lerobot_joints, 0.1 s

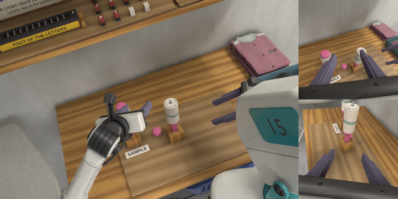R joints 51 11 -36 102 70 -83 160, 475 92 174, 12 79 -60, 99 -14 0, 76. L joints 6 79 53 133 -83 93 42, 387 350 356, 79 -19 -58, -8 -97 21, 66. Torso joints 311. Camera -182 209 1095, 62 11 -77, 0 -99 -14
{"right_j1.pos": 51.4, "right_j2.pos": 11.2, "right_j3.pos": -35.7, "right_j4.pos": 101.7, "right_j5.pos": 70.3, "right_j6.pos": -83.5, "right_j7.pos": 160.0, "right_grip.pos": 59, "left_j1.pos": 6.4, "left_j2.pos": 78.9, "left_j3.pos": 52.7, "left_j4.pos": 132.8, "left_j5.pos": -83.3, "left_j6.pos": 92.6, "left_j7.pos": 42.1, "left_grip.pos": 52, "t1.pos": 311.3}

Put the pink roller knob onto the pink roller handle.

{"right_j1.pos": 51.4, "right_j2.pos": 11.7, "right_j3.pos": -35.3, "right_j4.pos": 101.8, "right_j5.pos": 71.1, "right_j6.pos": -83.9, "right_j7.pos": 159.5, "right_grip.pos": 59, "left_j1.pos": 3.5, "left_j2.pos": 83.7, "left_j3.pos": 48.3, "left_j4.pos": 132.1, "left_j5.pos": -85.4, "left_j6.pos": 91.1, "left_j7.pos": 51.0, "left_grip.pos": 52, "t1.pos": 311.3}
